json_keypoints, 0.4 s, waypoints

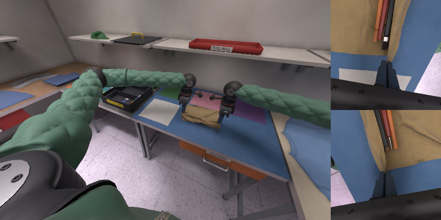R 701 -77 824, -12 0 -99, 99 -3 -12, 2. L 703 154 824, -12 0 -99, -99 3 12, 1. Base. Camera 141 36 1319, 69 31 -66, 41 -91 0
{"right": {"points": [714.5, -77.0, 942.7, 689.4, -76.4, 824.9, 711.6, -77.0, 822.3]}, "left": {"points": [717.7, 154.3, 942.6, 692.5, 154.2, 824.8, 713.9, 153.6, 822.2]}, "base": [0.0, 0.0, 0.000]}

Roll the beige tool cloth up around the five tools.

{"right": {"points": [648.1, -75.5, 933.3, 652.0, -76.2, 812.9, 671.9, -76.7, 815.2]}, "left": {"points": [650.5, 155.2, 933.3, 654.4, 154.9, 813.0, 674.2, 154.4, 815.3]}, "base": [0.0, 0.1, 0.000]}
